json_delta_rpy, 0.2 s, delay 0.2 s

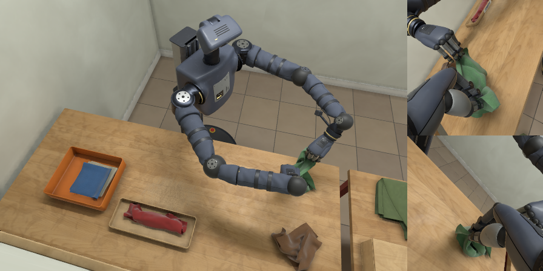R 602 -170 147, 8 5 -100, -54 84 0, 0, tips 15 42 126, 20 53 126, 4 51 126, -13 47 122, -28 49 109. L 630 15 147, 0 0 -100, 18 98 0, 0, tips 15 -35 126, 23 -50 125, 3 -49 127, -13 -49 123, -28 -49 109. Base. Camera 627 -724 1219, -35 40 -85, 76 64 -1

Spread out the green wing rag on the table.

{"right": {"position": {"x": -2.3, "y": 2.0, "z": 8.8}, "rotation": {"roll": -0.1, "pitch": 0.2, "yaw": 0.3}}, "left": {"position": {"x": -1.9, "y": 2.5, "z": 8.8}, "rotation": {"roll": 0.0, "pitch": 0.0, "yaw": -0.3}}}
